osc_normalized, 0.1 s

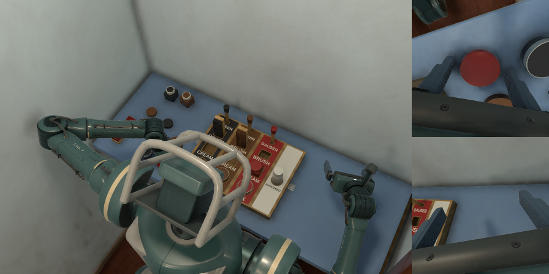R 502 -249 127, 74 40 -54, 35 -92 -19, 110. L 289 315 14, 0 0 -100, 50 87 0, 76. Base. Camera -233 -288 1369, 42 33 -84, 52 -85 -7

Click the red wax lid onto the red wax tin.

[0.000, 0.000, 0.000, 0.000, 0.000, 0.000, -1.00, 0.000, 0.000, 0.000, 0.000, 0.000, 0.000, 0.19, 0.000, 0.000, 0.000]
